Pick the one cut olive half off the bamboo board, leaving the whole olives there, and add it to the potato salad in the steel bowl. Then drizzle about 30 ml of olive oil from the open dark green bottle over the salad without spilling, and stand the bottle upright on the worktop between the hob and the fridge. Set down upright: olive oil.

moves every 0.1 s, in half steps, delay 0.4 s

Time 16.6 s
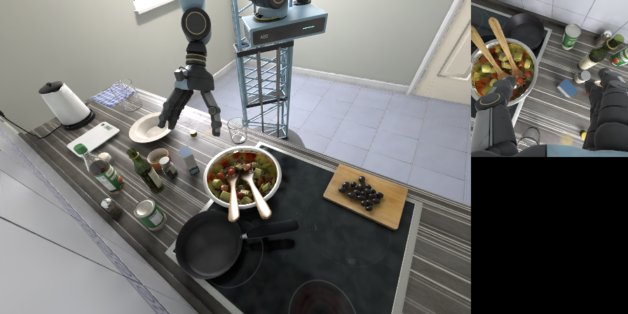C547 R454601381481581444405500532151t500414678i530593677m500589679r470594677e472453489

R490502502t500507499i500491500m500492500r500491500
R481506506496502501500t500510500i500490500m500490500r500490500
R473508508493504504500t500510500i500490500m500490500r500489500
R462512512489506504500t500509500i500490500m500490500r500489500
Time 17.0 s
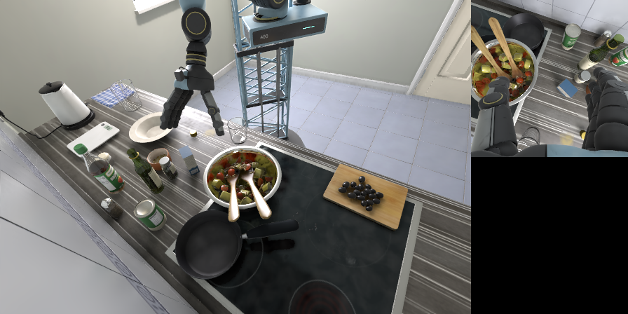C547 R454601381481581444406500533152t500409676i530589678m500589678r470589678e471453489

R452514514487506505500t500507500i500490500m500490500r500489500
R442516518485508507500t500506500i500489500m500489500r500489500
R436518517481510508500t500506500i500488500m500489500r500489500
R430520518479510508500t500507499i500489500m500489500r500490500
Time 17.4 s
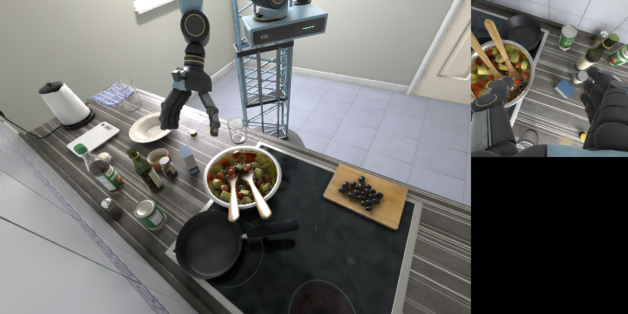C547 R450602382478578442406499535133t500420676i530576678m500577679r470576678e462457493

R426522519479510508500t500508499i500496500m500496500r500495500
R430524516481510508500t500509499i500496500m500496500r500496500e415578552
R436526509481508508500t500509500m500497500e423580544
R441530502485508507500t500504501i500495500m500496500r500495500e437576529
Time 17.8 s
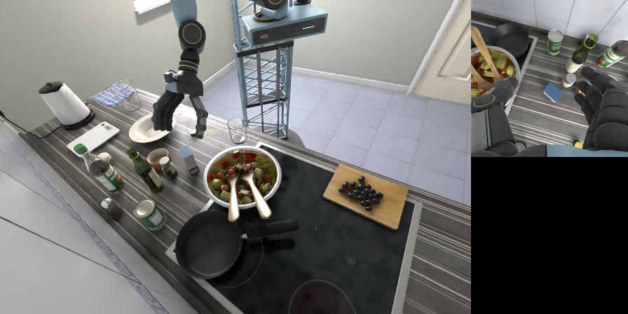C547 R438605385471571436409499540113t500427677i530563678m500564678r470563678e445468502

R452534493489506504500t500499500i500499500m500500499r500499500e449566512
R464536485493504504500t500501500m500499500
R472536481495502503500i500499500m500499500r500500499
R478532480t500513500i500494500m500493500r500495500
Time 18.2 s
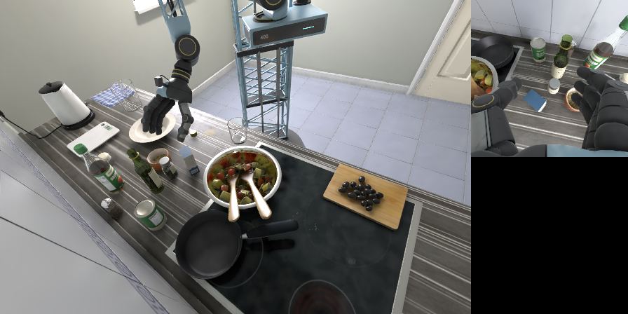C547 R423609388463560429411499546099t500437676i530558678m500559678r470558678e431482511

R486526480t500502500i500501500m500499500r500501500
R493516485t500501500i500502500m500501500
R496510491
hold
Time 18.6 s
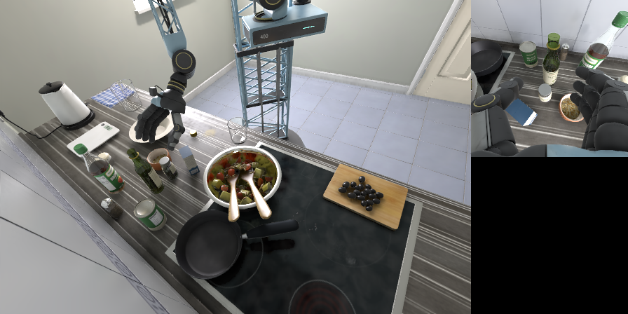C547 R416616384460556428413500548097t500437676i530557678m500557678r470556678e424493509

hold
Rm500501500
hold
hold
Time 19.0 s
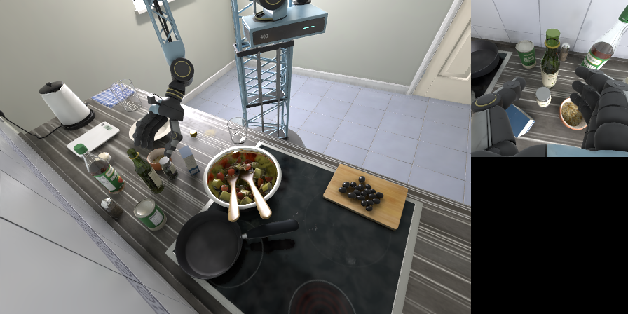C547 R414620382460556428413500549093t500441676i530557678m500557678r470557678e423496507

R497506495t500503500i500497500m500496500r500496500
R493512485t500507500i500493500m500493500r500493500
R486522470t500510500i500490500m500490500r500490500
R478528460t500510500i500488500m500489500r500489500
R477534456t500509500i500490500m500495500r500495500
R477532458t500504500i500495500m500495500r500495500
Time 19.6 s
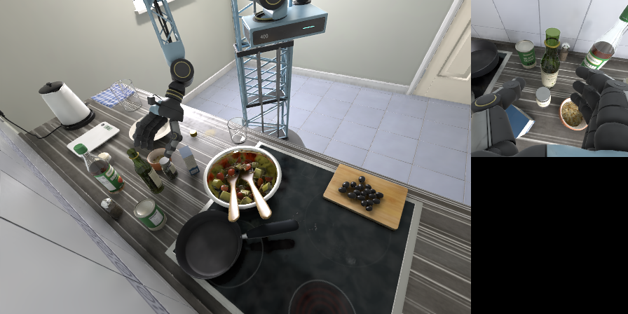C547 R413620381460556428413500548091t500441676i530556678m500556678r470556678e423497506

R478530460t500505500i500497500m500496500r500496500
R480528463t500502500m500498500r500498500
R484522471t500510498i500494499m500495499r500495499
R490514482t500502500i500499500m500498500r500498500
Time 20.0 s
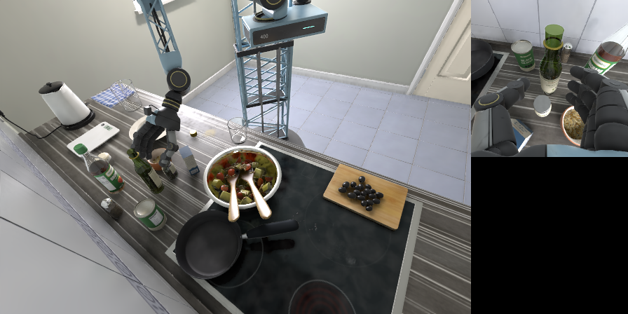C547 R409626373460556428412500548071t500452676i530544678m500546678r470546678e422504500

R496506491t500506499i500497500m500497500r500497500
Rt500498500i500502500m500501500r500500501
R500500500m500501500
Rt500501500i500498500m500498500r500498500
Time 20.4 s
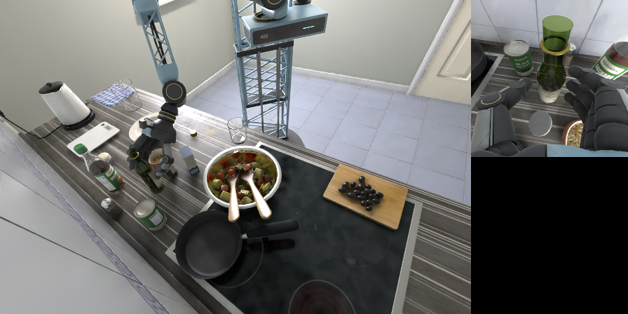C547 R405632366460556428413500548061t500457676i530540678m500542678r470542678e421510495

Rt500505500i500495500m500495500r500495499
Rt500505500
Rt500504500i500495500m500495500r500495500
Rt500504500i500495500m500495500r500496500
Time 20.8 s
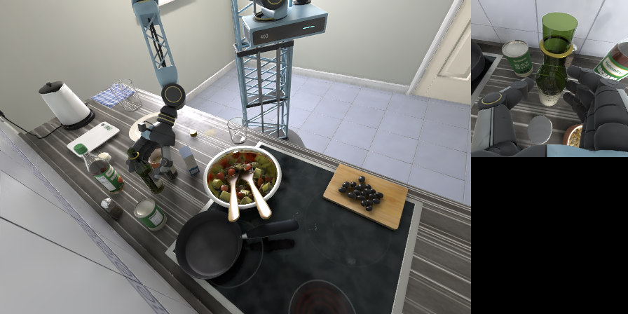C547 R405632365460556428413500549061t500457675i530541678m500541678r470541678e421510495

Rt500504500i500495500m500499500r500496500
Rt500504500i500495500m500501500r500496500
Rt500499500i500495500r500496500
Rt500499500i500495500r500496500
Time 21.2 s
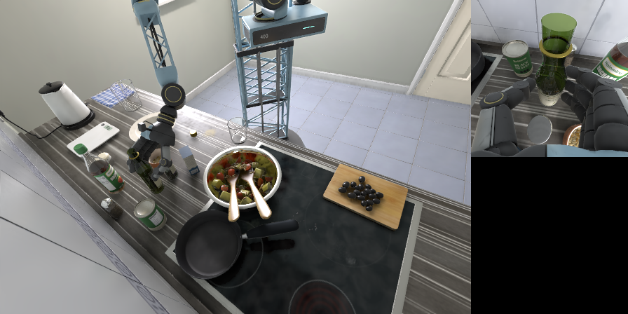C547 R405632366460556428413500549051t500462676i530535678m500536678r470535678e421510495

Rt500500501i500501500r500501500
Rt500512498i500496499m500494499r500496499
Rt500523494i500491498m500488498r500491498
Rt500530489i500485495m500484496r500485496
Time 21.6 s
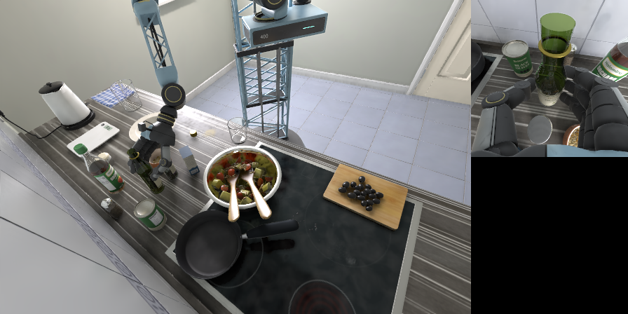C547 R405632366460556428413500549051t500463676i530530678m500537678r470532678e421510495

Rt500527490r500484496
Rt500528490i500483495m500483496r500483495
Rt500527490
hold
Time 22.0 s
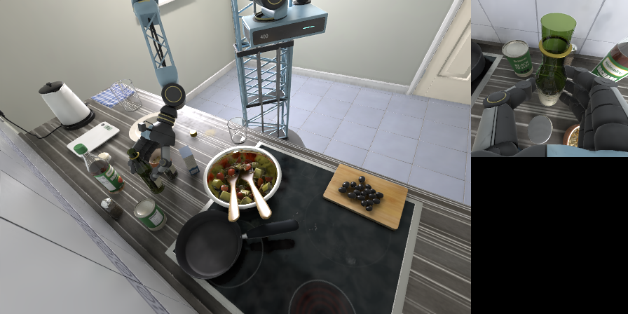C547 R405632365460556428413500549045t500467676i530530678m500535678r470532678e421510495

hold
R502490500
R502478500
R504454499
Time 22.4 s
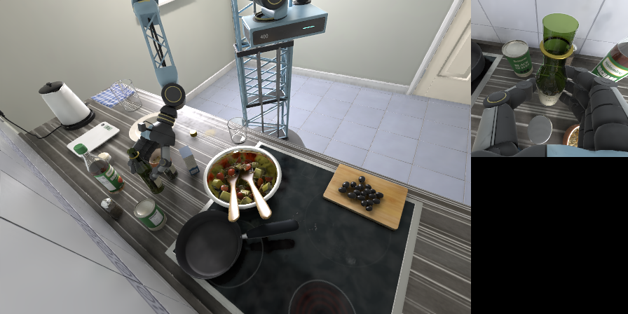C547 R405632365460556428413500549044t500467675i530529678m500535678r470532678e421510495

R508432498
R519410494502494508500
R534408489505488513500e544416497
R548426486510480518500e546428487
